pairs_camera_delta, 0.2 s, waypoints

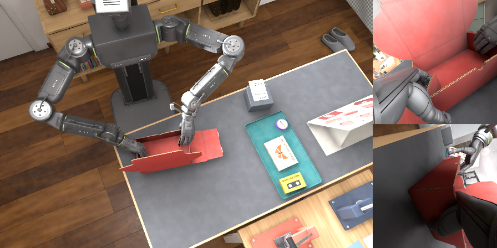R -222 160 1455, 11 80 59, 99 -14 1, 3, tips 9 32 103, 17 47 103, 2 48 105, -11 49 102, -23 48 91. L -25 54 1454, -26 37 89, -11 -93 35, 64, tips 13 -1 104, 17 -79 106, 4 -77 105, -10 -78 102, -23 -77 91. Base. Camera 1440, 3 -36 -93

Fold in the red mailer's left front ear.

R: position x=-2 y=+4 z=+4 rotation rx=-0.6 ry=+0.1 rz=+0.5 grip=-3 thumb thumb_x=+6 thumb_y=+34 thumb_z=-19 index index_x=+0 index_y=-12 index_z=-5 middle middle_x=+3 middle_y=-13 middle_z=-6 ring ring_x=+1 ring_y=-5 ring_z=-2 little little_x=+0 little_y=-2 little_z=-1 | L: position x=+37 y=-3 z=-13 rotation rx=+0.1 ry=+0.0 rz=-0.1 grip=+1 thumb thumb_x=+0 thumb_y=+0 thumb_z=+0 index index_x=+0 index_y=+0 index_z=+0 middle middle_x=+0 middle_y=+0 middle_z=+0 ring ring_x=+0 ring_y=+1 ring_z=+0 little little_x=+0 little_y=+0 little_z=+0 | base forward=+0 left=+0 turn_left=+0.0
